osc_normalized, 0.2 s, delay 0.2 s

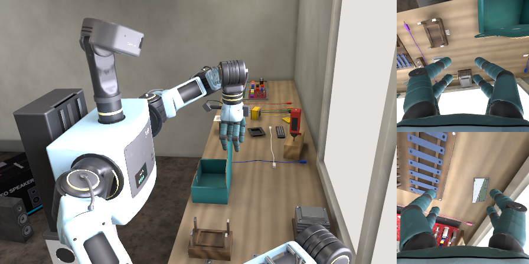R 518 -293 145, -2 1 -100, 94 33 -1, 95, tips 19 -55 131, 19 55 131, -19 56 131, -19 -56 131. L 344 189 316, 0 1 -100, 18 98 1, 40, tips 19 28 131, 19 -28 131, -19 -28 131, -19 28 131. Base. Camera 414 -719 776, -17 89 -42, 98 16 -6

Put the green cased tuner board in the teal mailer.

[0.090, -0.025, -0.199, 0.000, 0.000, 0.000, -0.71, 0.000, 0.000, 0.000, 0.000, 0.000, 0.000, 0.000, 0.000, 0.000, 0.000, 0.000, 0.000, 0.000, 0.000, 0.000, 0.000, 0.000, 0.000, 0.27, 0.000, 0.000, 0.000, 0.000, 0.000, 0.000, 0.000, 0.000, 0.000, 0.000, 0.000, 0.000, 0.000, 0.000, 0.000]
